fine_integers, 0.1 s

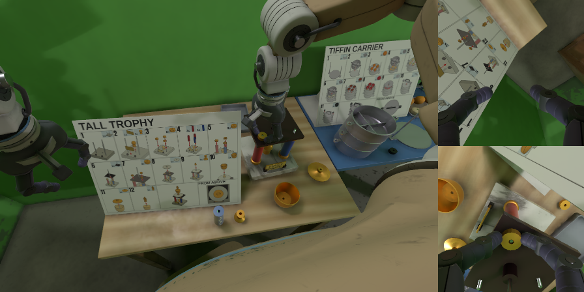R 345 -318 178, 2 -8 -100, 98 22 0, 20, tips 0 -18 145, 0 19 146. L 394 140 270, 19 10 -98, -50 87 -1, 45, tips 0 31 146, 0 -30 146. Base. Camera 85 -35 623, 52 -28 -81, -48 -88 0
34468,-31834,17803,19236,23994,-737,2030,0,-1822,14501,0,1868,14603,39442,14022,27016,-7620,28338,712,4500,0,3128,14639,0,-3032,14650,0,0,0

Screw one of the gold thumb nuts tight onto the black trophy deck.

34579,-32106,17811,19274,23926,-786,2715,0,-2322,14501,0,2268,14603,39449,13937,27023,-7619,28334,726,4531,0,3129,14643,0,-3063,14655,-2,-5,-2
